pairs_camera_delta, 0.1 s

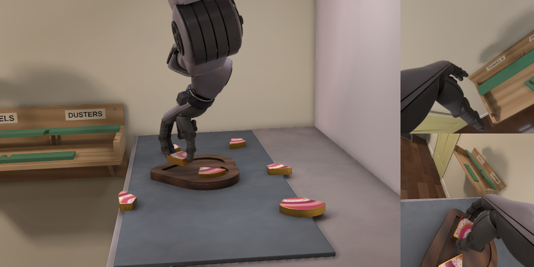R -49 46 1273, 4 97 24, -70 -14 70, 50, tips 15 12 125, 23 77 125, 5 77 125, -12 42 57, -28 39 52. L -769 -183 1502, 4 97 23, 6 23 -97, 96, tips 15 12 123, 26 -105 124, 5 -106 125, -16 -106 122, -40 -102 103. Camera 404, -4 -97 -23

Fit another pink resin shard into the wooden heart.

R: position x=-9 y=+2 z=+7 rotation rx=-0.5 ry=-5.0 rz=-0.7 grip=-14 thumb thumb_x=+1 thumb_y=+7 thumb_z=+0 index index_x=+0 index_y=-3 index_z=+0 middle middle_x=+0 middle_y=-4 middle_z=-1 ring ring_x=+0 ring_y=-1 ring_z=+1 little little_x=+0 little_y=-1 little_z=+1 | L: position x=+0 y=+0 z=+0 rotation rx=+0.0 ry=+0.0 rz=-0.1
